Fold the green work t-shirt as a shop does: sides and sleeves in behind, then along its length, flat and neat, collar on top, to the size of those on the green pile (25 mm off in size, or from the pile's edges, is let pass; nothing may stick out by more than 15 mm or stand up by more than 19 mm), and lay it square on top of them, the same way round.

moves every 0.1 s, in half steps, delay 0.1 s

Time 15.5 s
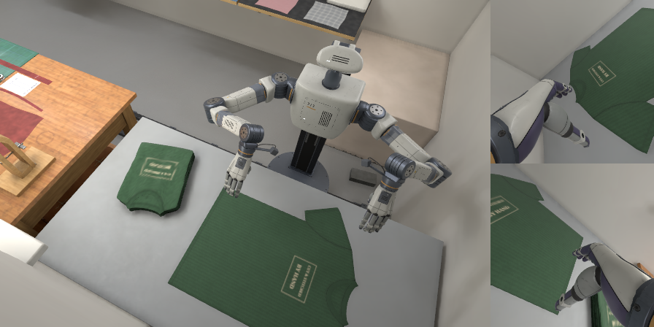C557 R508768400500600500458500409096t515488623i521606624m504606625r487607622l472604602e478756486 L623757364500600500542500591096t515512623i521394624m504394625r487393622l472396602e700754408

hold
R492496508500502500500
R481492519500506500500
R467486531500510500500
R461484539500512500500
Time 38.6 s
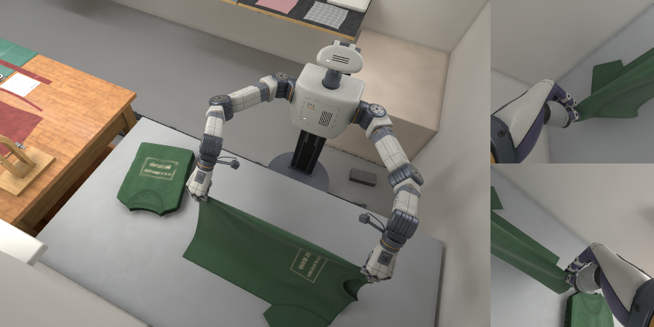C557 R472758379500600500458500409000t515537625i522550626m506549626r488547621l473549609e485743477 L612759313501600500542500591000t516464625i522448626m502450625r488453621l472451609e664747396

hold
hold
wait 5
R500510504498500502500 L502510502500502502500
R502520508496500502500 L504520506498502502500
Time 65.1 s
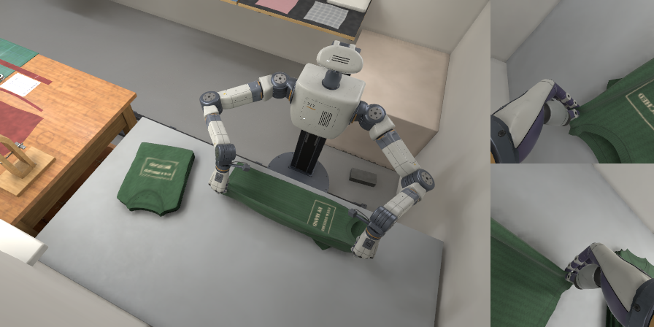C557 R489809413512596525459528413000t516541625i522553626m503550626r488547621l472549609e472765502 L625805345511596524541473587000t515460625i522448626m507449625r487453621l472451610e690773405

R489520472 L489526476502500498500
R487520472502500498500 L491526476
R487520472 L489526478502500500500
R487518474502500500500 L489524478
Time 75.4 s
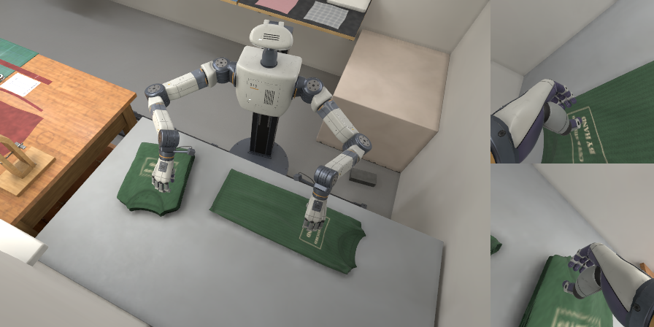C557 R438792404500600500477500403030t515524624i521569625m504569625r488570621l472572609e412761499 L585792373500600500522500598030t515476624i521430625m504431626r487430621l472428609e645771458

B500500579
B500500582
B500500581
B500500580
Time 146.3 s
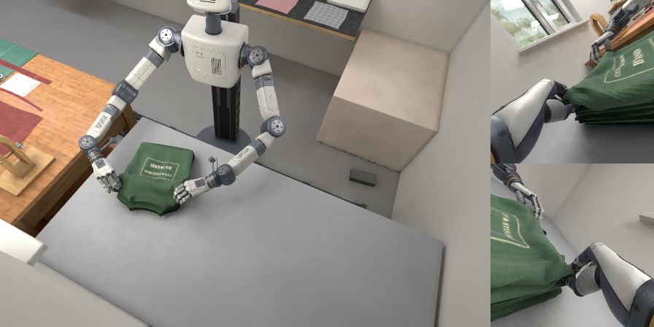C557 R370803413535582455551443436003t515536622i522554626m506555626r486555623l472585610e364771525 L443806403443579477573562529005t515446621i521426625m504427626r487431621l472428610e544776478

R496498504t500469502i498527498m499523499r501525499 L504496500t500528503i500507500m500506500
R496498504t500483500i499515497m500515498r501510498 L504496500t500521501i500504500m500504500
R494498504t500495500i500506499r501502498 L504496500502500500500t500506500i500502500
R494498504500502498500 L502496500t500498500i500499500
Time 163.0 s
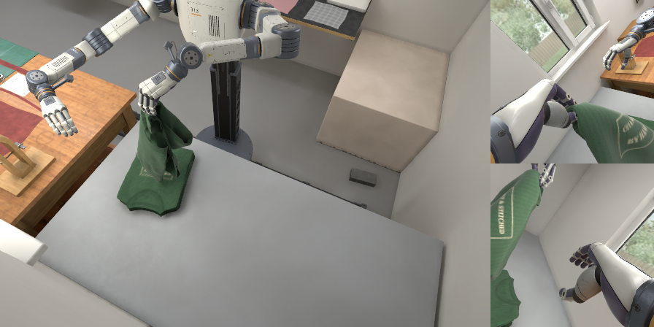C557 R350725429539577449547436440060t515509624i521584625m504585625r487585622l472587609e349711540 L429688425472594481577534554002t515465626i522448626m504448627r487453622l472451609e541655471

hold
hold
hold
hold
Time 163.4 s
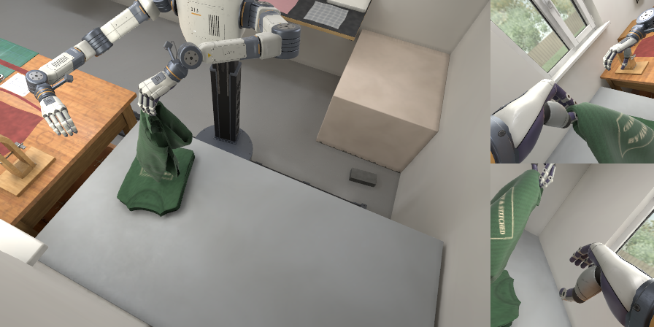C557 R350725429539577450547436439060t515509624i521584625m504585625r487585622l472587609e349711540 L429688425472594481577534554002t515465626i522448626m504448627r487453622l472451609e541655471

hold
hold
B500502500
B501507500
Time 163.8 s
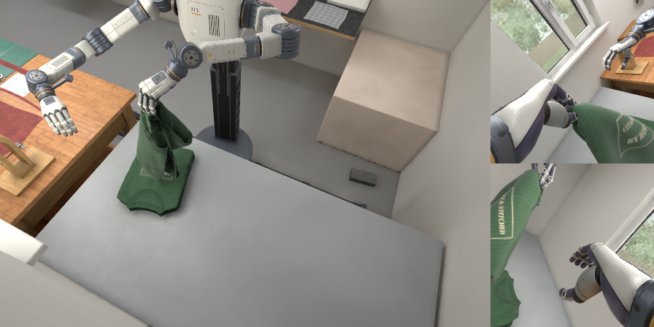C557 R350725429539577450547436440060t515509624i521584625m504585625r487585622l472587609e349711540 L429688425472594481577534554002t515465626i522448626m504448627r487453622l472451609e541655471

B503516500
B504525500
B505534500
B507542501
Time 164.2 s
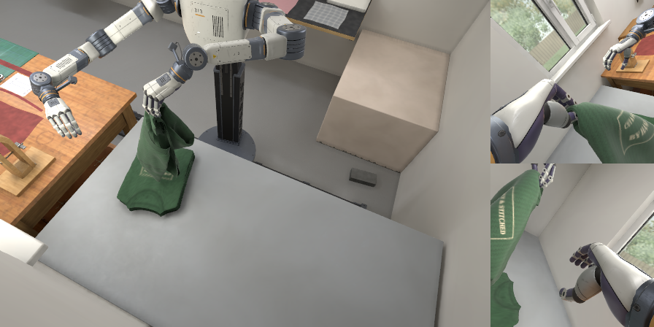C557 R358725425540577449547436440060t515509624i521584625m504585625r487585622l472587609e358711536 L437688421472594481577534554002t515465626i522448626m504448627r487453622l472451609e549655467

B509550501
B509556500
B510561500
B511565500
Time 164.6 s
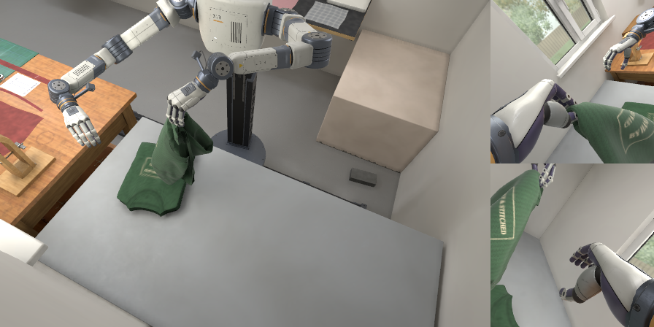C557 R380725415539577450547436440060t515509624i521584625m504585625r487585622l472587609e379711525 L458688411472594481577534554002t515465626i522448626m504448627r487453622l472451609e570655458

B512569501
B512571501
B512571501
B512571500
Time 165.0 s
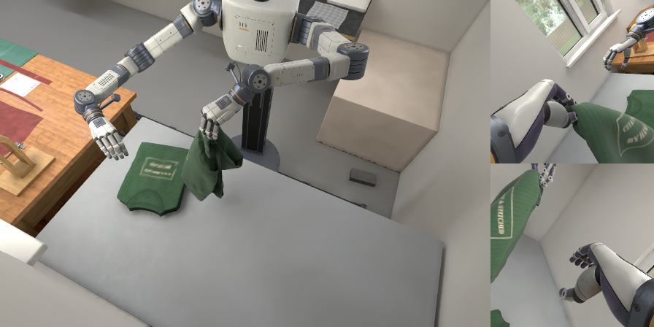C557 R408725402539577450548436440060t515509624i521584625m504585625r487585622l472587609e406711512 L486688398472594481577534554002t515465626i522448626m504448627r487453622l472451609e598655445

B512569500
B511567500
B510562501
B510557501
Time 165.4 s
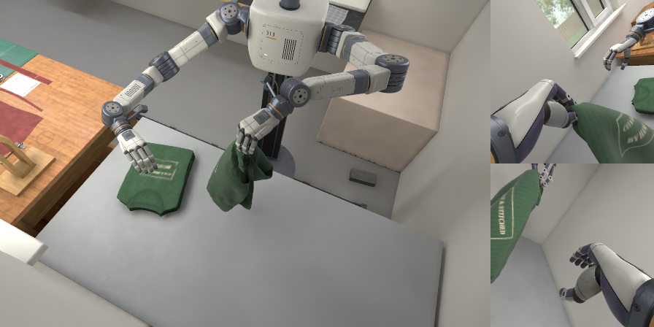C557 R434725389539577450548436440060t515509624i521584625m504585625r487585622l472587609e432711500 L512688386471594481577534554002t515465626i522448626m504448627r487453622l472451609e624655433

B509551501
B507543500
B506537500
B505528500
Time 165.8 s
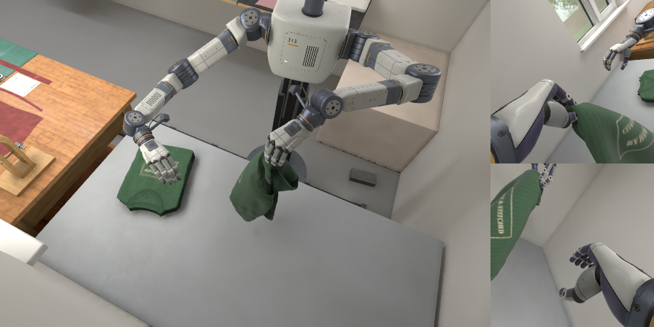C557 R452725381539577450548436440060t515509624i521584625m504585625r487585622l472587609e449711492 L530688377471594481577534554002t515465626i522448626m504448627r487453622l472451609e641655425

B504519500
B502510500
hold
hold
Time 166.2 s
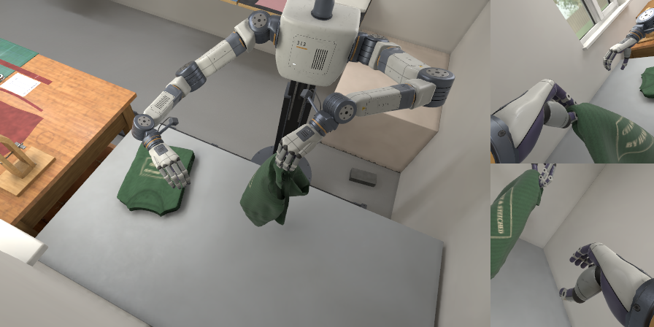C557 R456725378539577450548436440060t515509624i521584625m504585625r487585622l472587609e454711489 L535688375471594481577534554002t515465626i522448626m504448627r487453622l472451609e646655422

hold
hold
hold
hold
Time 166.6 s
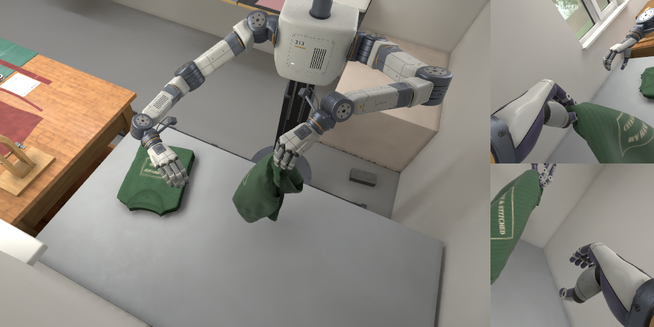C557 R456725379540577450548436440060t515509624i521584625m504585625r487585622l472587609e454711489 L534688375472594481577534554002t515465626i522448626m504448627r487453622l472451609e646655422

hold
hold
hold
hold
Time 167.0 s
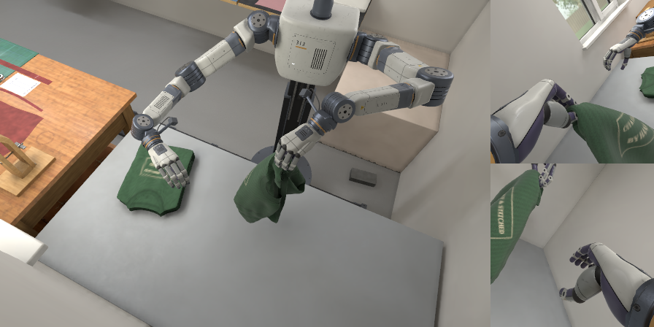C557 R456725379540577450548436440060t515509624i521584625m504585625r487585622l472587609e454711489 L534688375472594481577534554002t515465626i522448626m504448627r487453622l472451609e646655422

hold
hold
hold
hold
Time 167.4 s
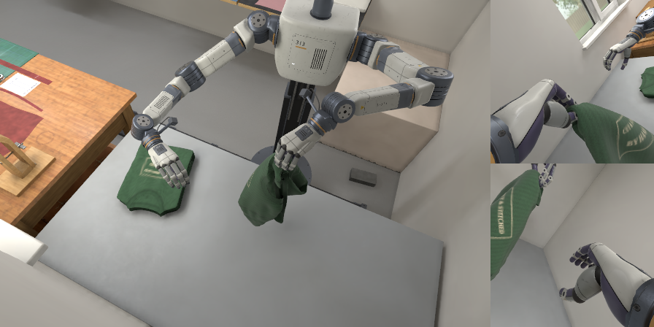C557 R456725379540577450548436440060t515509624i521584625m504585625r487585622l472587609e454711489 L535688375472594481577534554002t515465626i522448626m504448627r487453622l472451609e646655422

hold
hold
hold
hold
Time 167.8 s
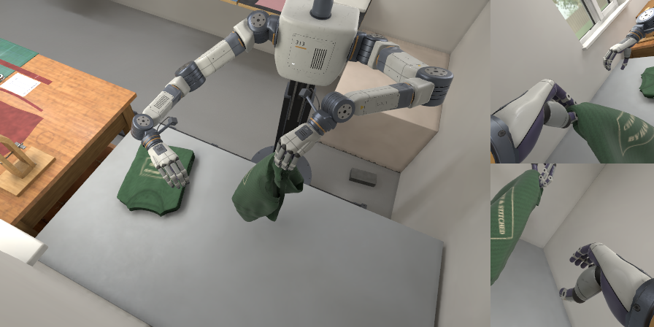C557 R456725379540577450548436440060t515509624i521584625m504585625r487585622l472587609e454711489 L534688375472594481577534554002t515465626i522448626m504448627r487453622l472451609e646655422

hold
hold
hold
hold
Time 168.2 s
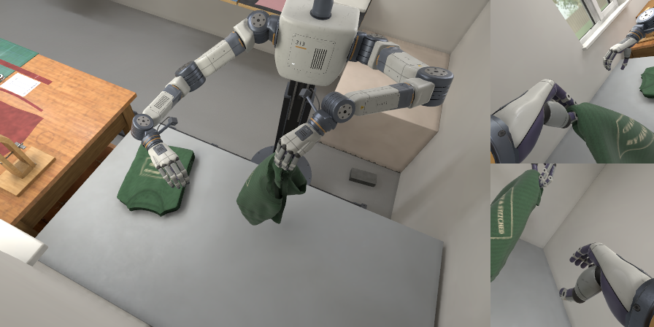C557 R456725379540577450548436440060t515509624i521584625m504585625r487585622l472587609e454711489 L534688375472594481577534554002t515465626i522448626m504448627r487453622l472451609e646655422

hold
hold
hold
hold
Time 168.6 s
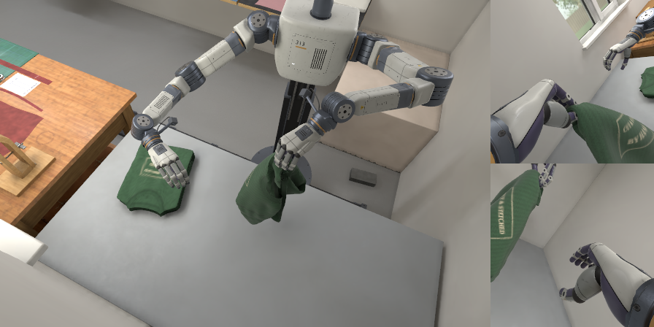C557 R456725379540577450548436440060t515509624i521584625m504585625r487585622l472587609e454711489 L534688375472594481577534554002t515465626i522448626m504448627r487453622l472451609e646655422

hold
hold
hold
hold
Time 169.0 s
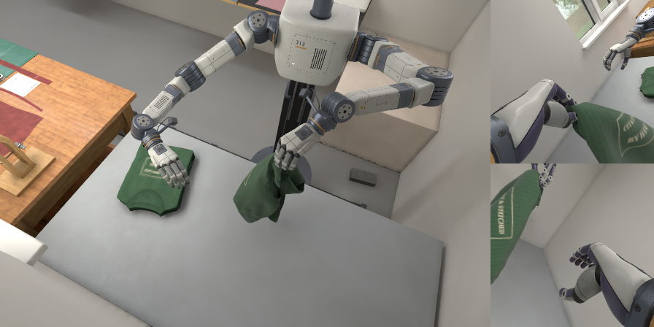C557 R456725379540577450548436440060t515509624i521584625m504585625r487585622l472587609e454711489 L534688375472594481577534554002t515465626i522448626m504448627r487453622l472451609e646655422

hold
hold
hold
hold
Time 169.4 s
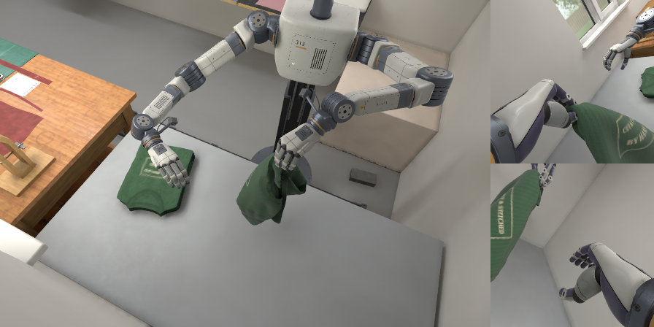C557 R456725379540577450548436440060t515509624i521584625m504585625r487585622l472587609e454711489 L534688375472594481577534554002t515465626i522448626m504448627r487453622l472451609e646655422

hold
hold
hold
hold
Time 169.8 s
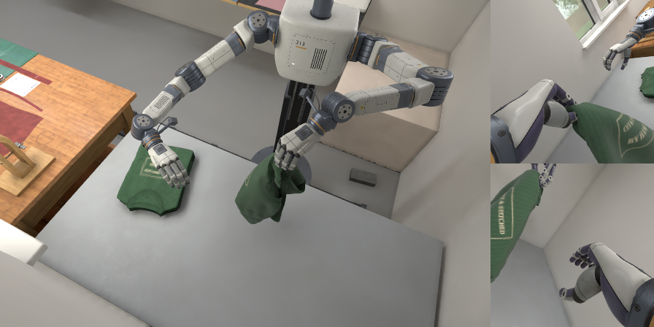C557 R456725379540577450548436440060t515509624i521584625m504585625r487585622l472587609e454711489 L534688375472594481577534554002t515465626i522448626m504448627r487453622l472451609e646655422

hold
hold
hold
hold
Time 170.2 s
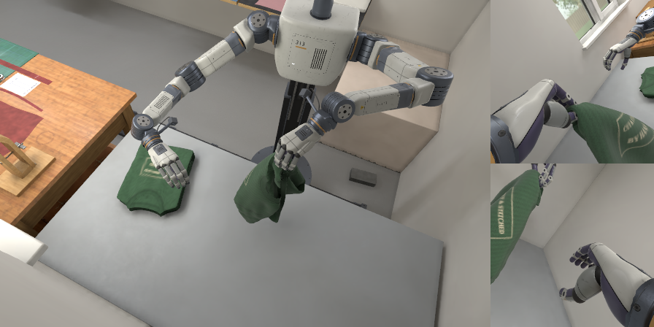C557 R456725379540577450548436440060t515509624i521584625m504585625r487585622l472587609e454711489 L534688375472594481577534554002t515465626i522448626m504448627r487453622l472451609e646655422

hold
hold
hold
hold
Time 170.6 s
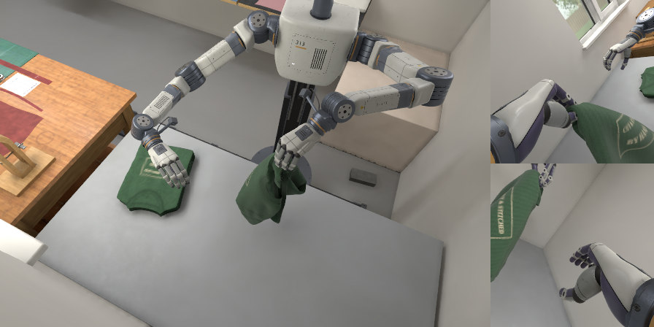C557 R456725379540577450548436440060t515509624i521584625m504585625r487585622l472587609e454711489 L534688375472594481577534554002t515465626i522448626m504448627r487453622l472451609e646655422

hold
hold
hold
hold
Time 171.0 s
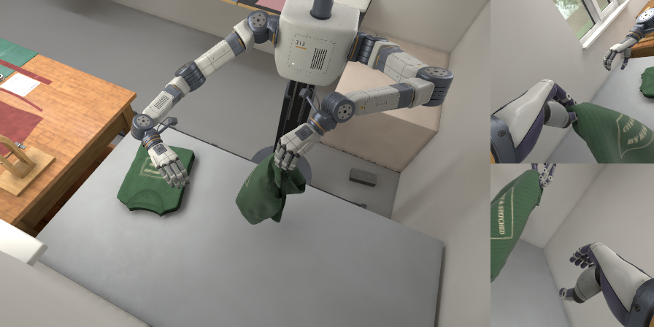C557 R456725379540577450548436440060t515509624i521584625m504585625r487585622l472587609e454711489 L534688375472594481577534554002t515465626i522448626m504448627r487453622l472451609e646655422

hold
hold
hold
hold
hold
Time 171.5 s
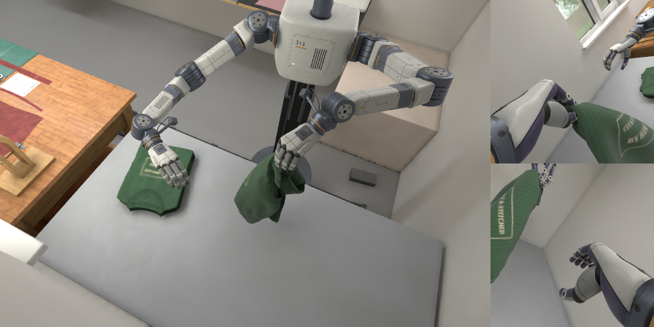C557 R456725379540577450548436440060t515509624i521584625m504585625r487585622l472587609e454711489 L534688375472594481577534554002t515465626i522448626m504448627r487453622l472451609e646655422

hold
hold
hold
hold
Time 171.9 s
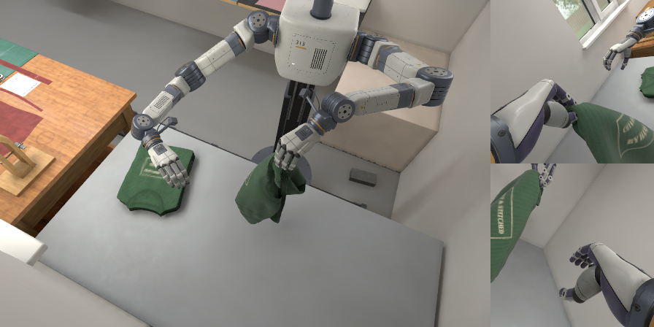C557 R456725379540577450548436440060t515509624i521584625m504585625r487585622l472587609e454711489 L534688375472594481577534554002t515465626i522448626m504448627r487453622l472451609e646655422

hold
hold
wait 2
R500502500
R500506500e500506500 Le500504500
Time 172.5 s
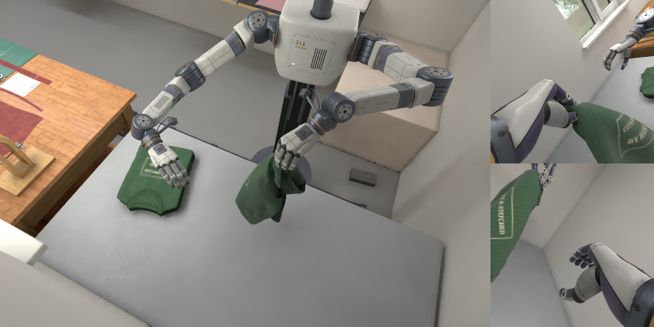C557 R456725379540577450548436440060t515509624i521584625m504585625r487585622l472587609e454711489 L534688375472594481577534554002t515465626i522448626m504448627r487453622l472451609e646655422

R500512500e500512500 L500498500e498508502
R500516500e500518500 Le498510502
R500518500e500520500 Le498512502
R500524500e500524500 Le498514504
